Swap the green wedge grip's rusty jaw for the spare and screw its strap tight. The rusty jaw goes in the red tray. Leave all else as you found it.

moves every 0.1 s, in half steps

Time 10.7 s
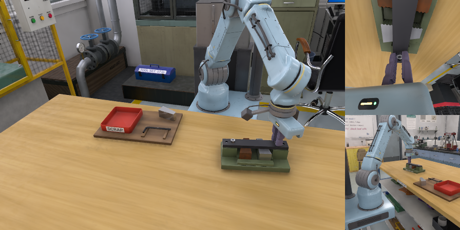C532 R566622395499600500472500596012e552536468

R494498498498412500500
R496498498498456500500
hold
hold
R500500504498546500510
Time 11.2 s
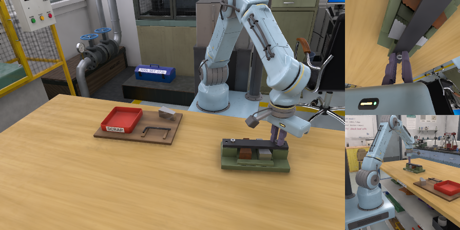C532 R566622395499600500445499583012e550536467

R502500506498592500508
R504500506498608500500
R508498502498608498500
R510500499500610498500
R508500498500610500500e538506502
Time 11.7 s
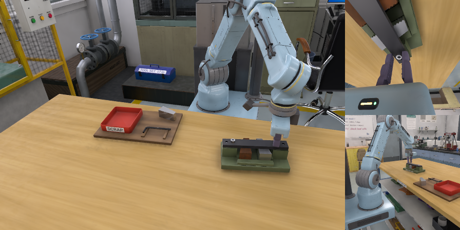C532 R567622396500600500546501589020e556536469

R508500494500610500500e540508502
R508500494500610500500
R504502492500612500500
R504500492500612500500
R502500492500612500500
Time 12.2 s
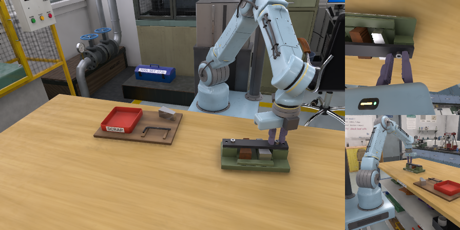C532 R569621394499600499599501514020e566538469

R500500492500614500500e540516498
R498500492500618500500e544518498
R496500492500618500500e540518496
R494500492500618500500e538520496
R492502494500616498500e540522496
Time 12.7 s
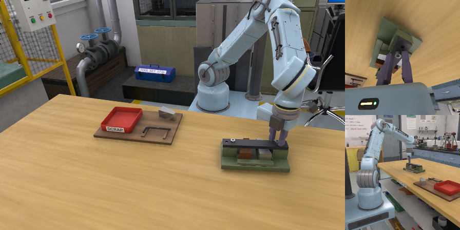C532 R568621392499600500547500412020e577543469

R492502496500618498500
R492500498500616500500
R492500502500616500500
R490500504500616500500
R490500504500620500500e550538497
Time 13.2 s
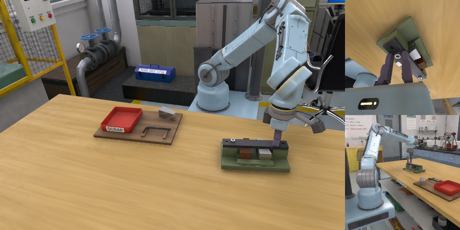C532 R565621392499600500441499419020e588550468

R494500506500618500500e552542497
R498502506498598498500
R500500504498552498500
R502500502500496500480
R504500500500436502500
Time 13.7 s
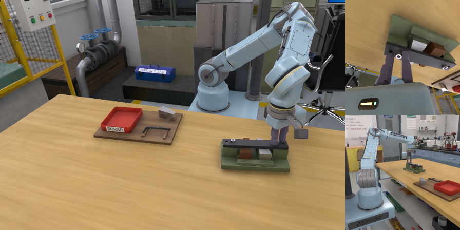C532 R565622394499600499411499454017e596556468

R504500496500396502500
R504498496500382500500
R504498496500384500500
R504498498500380502500e456472500
R504498498500382502500
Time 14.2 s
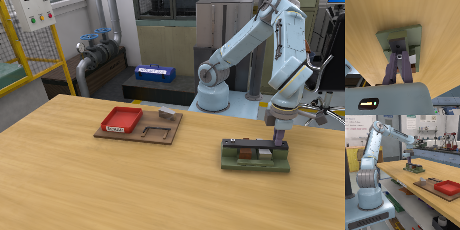C532 R567622393499600499502499400011e584546469

R502498500500384502500
R502498502500382502500
R502498502500384502500
R500498504500384502500
R500498504500382502500e466486502
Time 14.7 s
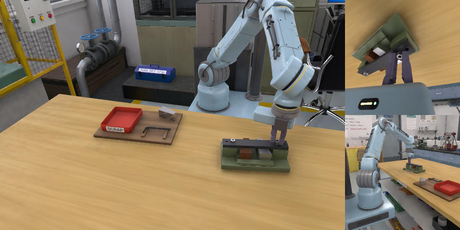C532 R568622394500600500591500458011e572540469

R498498504500384502500
R498498504500386502500
R496498504498388502500
R494498504498386502500
R494498502498388502500
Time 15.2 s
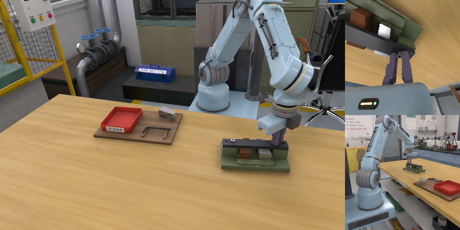C532 R568622395500600500580500560011e562537469

R492498502498388502500e474494499
R492498502498388502500e476494499
R492498500498390500500e472496497
R492498498498392500500
R492498498498392500500
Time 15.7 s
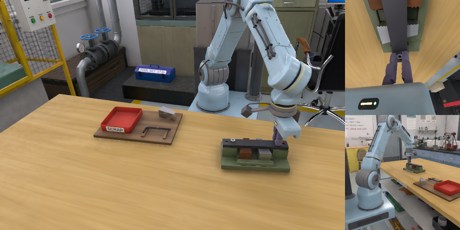C532 R567621396499600500487500599011e554536468

R492498496498394500500
R492498496500396500500
R492498496500394500500
R494498496498414500500
R494498498500456500500
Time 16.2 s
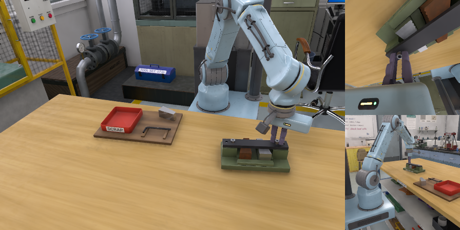C532 R566621395499600500415499552011e546536467

hold
R496498500500500500500
hold
hold
R496498504500548500510
R498498506500592500508e529494513
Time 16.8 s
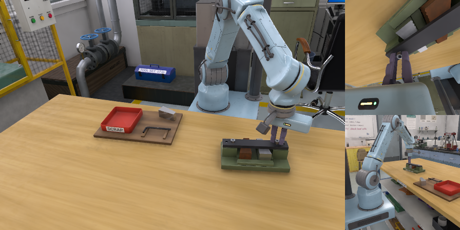C532 R566621395499600500421499562012e547536467

R500498508500608500500
R508502506500608500500
R508502502498608500500
R508500500498608500500
R508500500500606500500
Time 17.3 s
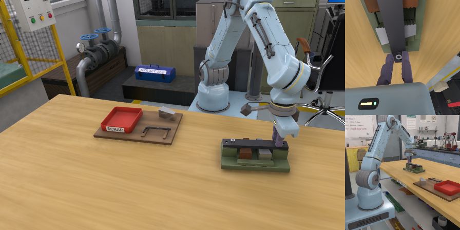C532 R567621396499600499512501599019e555536469

R508500498500610500500
R508500496500612500500e538506502
R506500494500612500500
R506502492500614500500
R504500492500612500500
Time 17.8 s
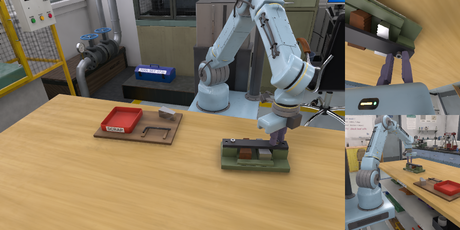C532 R569621395499600499592501538019e564537470

R502500492500612500500
R500500492500614500500e540516498
R498500492500616500500e542516498
R496500492500616498500e538516496
R494502492500616498500
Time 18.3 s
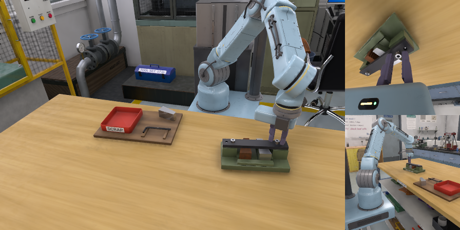C532 R569621393499600499583501444019e574541469

R492502494500618500500
R492500496500616500500
R492500498500616500500
R492500500500618500500e546530498
R490500502500616498500e548532498
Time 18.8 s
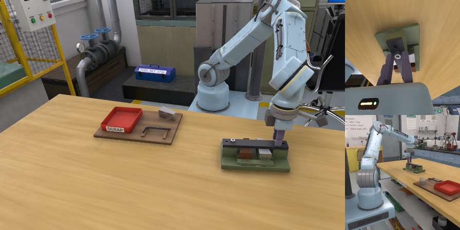C532 R566621392499600500486500401019e585548468

R490500504500618498500
R492500506500618500500
R496502506500606500500
R500500506498562500500
R502500502500510500481
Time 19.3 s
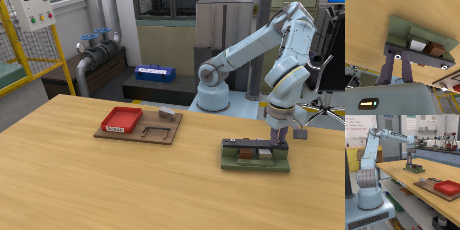C532 R565621393499600499407499463019e596556468

R504500500500448500500
R504502496500402500500
R502500496500386502500
R502500498500382502500e456468504
R502500498500378502500
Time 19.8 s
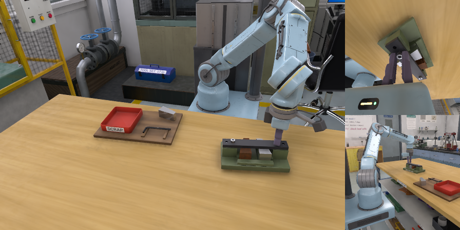C532 R566621393500600499463499407012e587548469

R502500500500380502500
R502500500500382502500
R502500502500380502500
R500500502500380502500
R500500502500380502500e464484500
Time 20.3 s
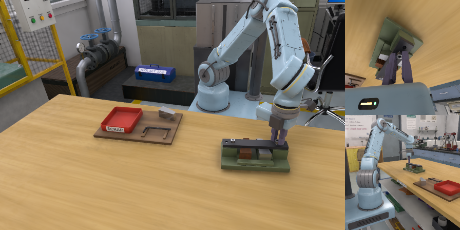C532 R568621393500600500568500426012e574541469

R498500502498380502500
R498500504498380502500
R496500502498384502500
R496500502498384502500
R496500502498388502500
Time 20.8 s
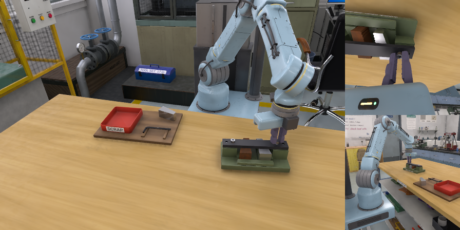C532 R568621395500600500596500528012e564538469

R494500502498386500500e472494501
R494500502498384500500
R494500500498386500500
R494500500498390500500
R494500498498392500500
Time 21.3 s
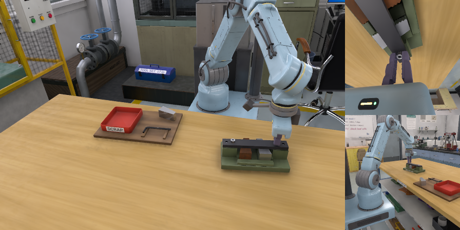C532 R567621396499600500522500597012e556536469

R494498500500392500500
R494498498500392500500
R496498498500412500500
R498498500500456500500
R500500500500488500500
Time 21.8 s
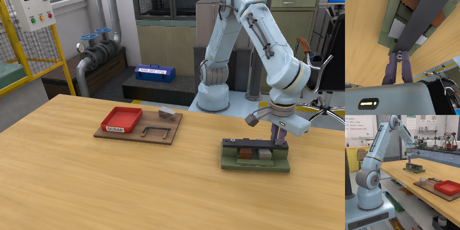C532 R566621395499600500445500584012e549536468

R500500500
hold
hold
R500502500
R500504500500500500510
R500502500500500500508
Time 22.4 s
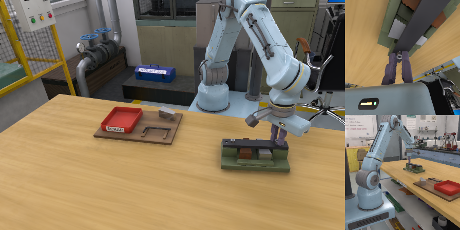C532 R566621395499600500445500583016e549536468

hold
R500500500
hold
R498498502
R496490504500506500500
R494476504500516500500
R490472501500540500500e511490513
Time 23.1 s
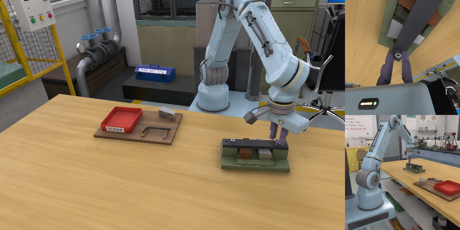C532 R565620396499600499448500585020e549535469

R480482501500576500500e515492511
R474496501500602500500e514496507
R472498501500610500500e514498507
R472498499500610500500e514498505
R472498499500610500500e514500505
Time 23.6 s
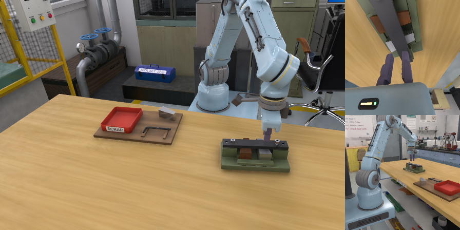C532 R558616396499600500537501593020e553534471

R472498499500612500500e516500505
R472498501500612500500
R472498501500612500500
R470498500500612500500
R472498499500610500500
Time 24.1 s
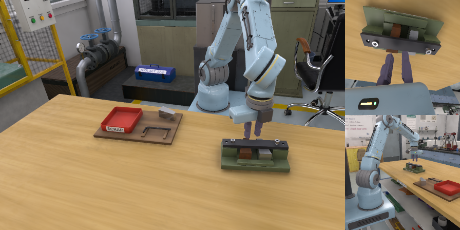C532 R551616396499600500597501523020e557534472

R472498499500610500500
R472498501500612500500e526508497
R472498501500610500500e528510495
R472498499500608500500e526512493
R470498500500610500500
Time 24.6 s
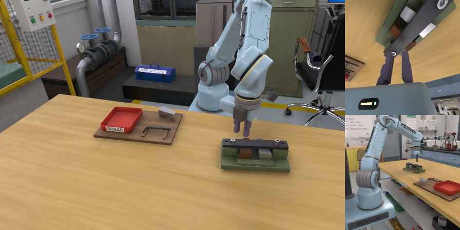C532 R542615396499600499561500420020e563536471

R472498499500610498500
R472498499500610498500
R474498499500598500500
R482498501500572500500
R490500501500544500500
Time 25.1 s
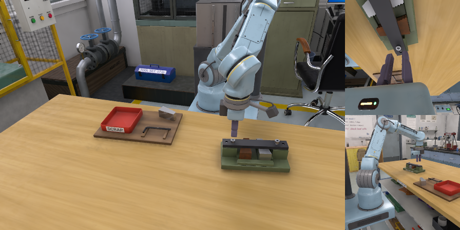C532 R536614396499600500473499404020e569540468

R496500500500518500500
R500500500
hold
hold
hold
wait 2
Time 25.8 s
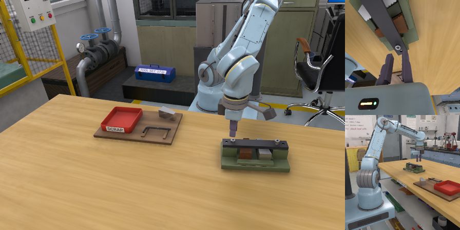C532 R535614397499600500465499406020e569541468

R498506502500534500500e522512493
R496514504500570500500
R498520506500592498500
R496520508500604498500
R498520506500604498500
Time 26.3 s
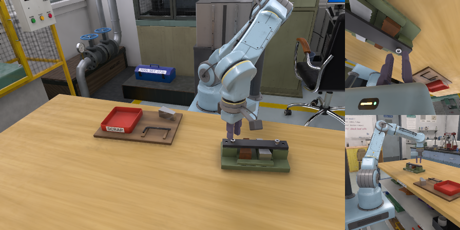C532 R534618398500600500415500447020e578547464

R498520506502600500500
R496518506502590500500e545550478
R500516506500574500500
R502510504500542500500
R504504500500504500480
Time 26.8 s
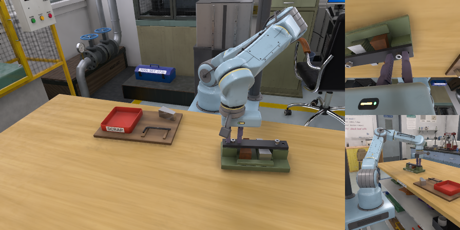C532 R534622399500600500401500517020e588558459

R504502496500452500500
R502500496498408500500
R504500494498386500500
R504500494500382500500
R504500496500384500500
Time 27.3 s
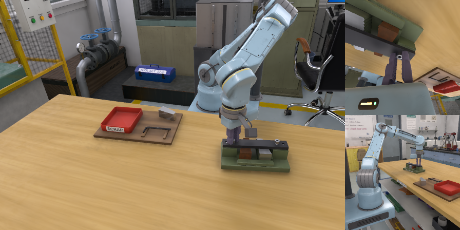C532 R535622398500600500413500451012e578548463

R504500496500386500500
R504500498500384500500
R506500498500386500500e459476512
R506500500498388500500
R506500500498386500500
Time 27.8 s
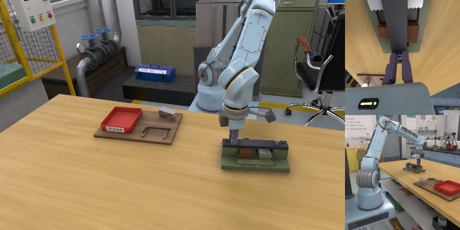C532 R537622398500600500514500401011e566540467

R504500502498384500500
R504500502498384500500
R502500504498384500500e466486510
R502500504498386498500
R500500504498388498500
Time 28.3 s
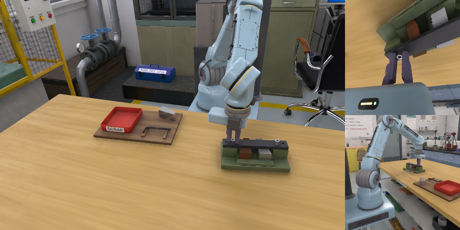C532 R538622399500600501595501468011e555536469

R500500504498388498500
R498500504498388498500
R498500504498388498500
R496498504498390498500
R496498504498390498500e476494505
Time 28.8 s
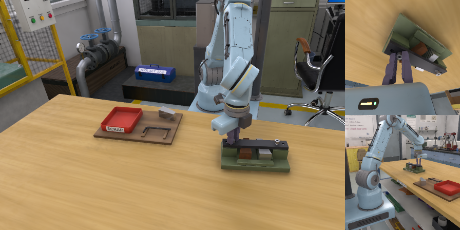C532 R537622400499600500574500567011e546533471

R496498502498390498500
R496498502498390498500
R496498500498392498500
R496498500498392498500
R494498500500392498500
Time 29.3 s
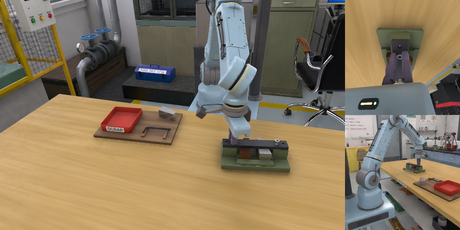C532 R536622400499600500480500598011e539532472

R494498498500390498500
R496498500500416498500
R498498500500460498500
hold
hold
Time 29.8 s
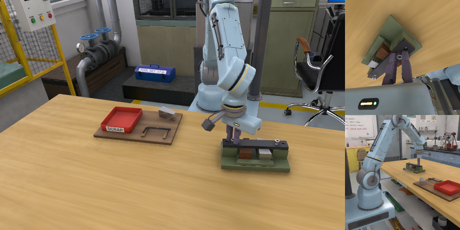C532 R535622400499600500427499569011e534533472

R500500506500548498510
R502500508500592498508e526496507
R504500508500608498500e532496504
R508500504500608500500
R508500500500608500500
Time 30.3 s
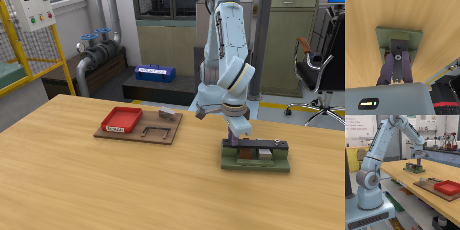C532 R536622401500600500493500600020e540532473

R510500498500608500500
R508500496502608500500
R508500496502608500500
R506500494500606500500
R504500494500610500500e536508494
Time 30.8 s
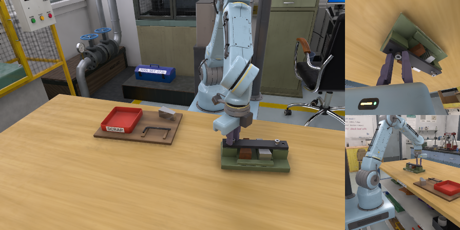C532 R538622400500600500582500557020e547533472

R504500492502610500500
R504500492502612500500
R500500492502612500500
R498502492502614500500
R496502490500616500500
